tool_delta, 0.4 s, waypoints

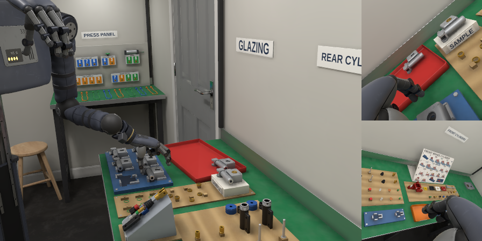R -280 55 758, 0 100 0, 90 0 -44, 96, tips 15 -12 123, 21 106 124, 4 106 125, -13 107 122, -28 104 102. L -111 514 1219, 19 98 6, -94 20 -26, 83, tips 15 2 125, 24 -95 126, 7 -95 126, -10 -40 66, -22 -39 59. Base. Camera 566, -1 27 96, 100 3 0

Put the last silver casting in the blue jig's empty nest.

R500500500 L497343503501499493501t500500500i500500500m500500500r500500500l500500500 B500500500
